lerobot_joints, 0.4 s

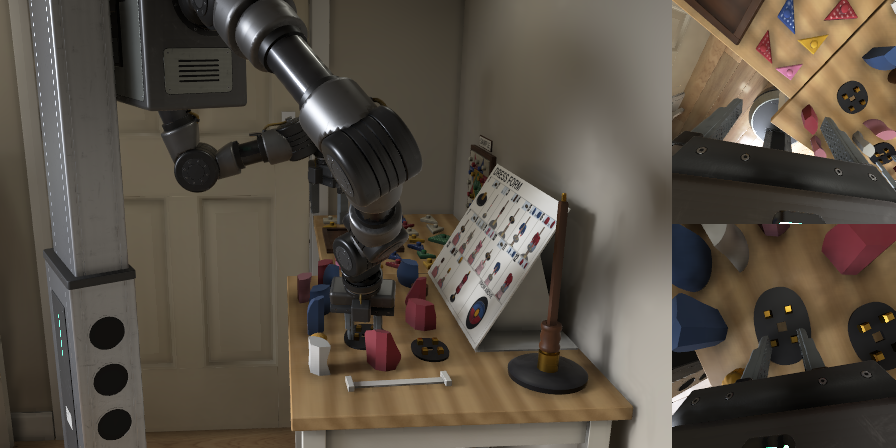R joints 8 61 -66 109 -17 -29 44, 295 -306 19, 27 32 -91, 77 -64 0, 37. L joints 14 -5 -28 99 6 -114 23, 451 75 141, 0 0 -100, 0 -100 0, 110. Torso joints 886. Base. Camera -397 -1294 556, 52 81 -26, 84 -53 1
{"right_j1.pos": 7.9, "right_j2.pos": 60.6, "right_j3.pos": -66.4, "right_j4.pos": 109.3, "right_j5.pos": -17.3, "right_j6.pos": -28.8, "right_j7.pos": 44.1, "right_grip.pos": 33, "left_j1.pos": 14.3, "left_j2.pos": -5.0, "left_j3.pos": -28.2, "left_j4.pos": 98.8, "left_j5.pos": 6.2, "left_j6.pos": -113.8, "left_j7.pos": 22.9, "left_grip.pos": 100, "t1.pos": 885.8, "forward.pos": 0.0, "left.pos": 0.0, "turn_left.pos": 0.0}

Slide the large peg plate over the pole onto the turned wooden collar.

{"right_j1.pos": 9.8, "right_j2.pos": 64.9, "right_j3.pos": -65.0, "right_j4.pos": 114.9, "right_j5.pos": -21.5, "right_j6.pos": -29.3, "right_j7.pos": 48.3, "right_grip.pos": 25, "left_j1.pos": 14.3, "left_j2.pos": -5.0, "left_j3.pos": -28.2, "left_j4.pos": 98.7, "left_j5.pos": 6.2, "left_j6.pos": -113.7, "left_j7.pos": 22.9, "left_grip.pos": 100, "t1.pos": 885.8, "forward.pos": 0.0, "left.pos": 0.0, "turn_left.pos": 0.0}
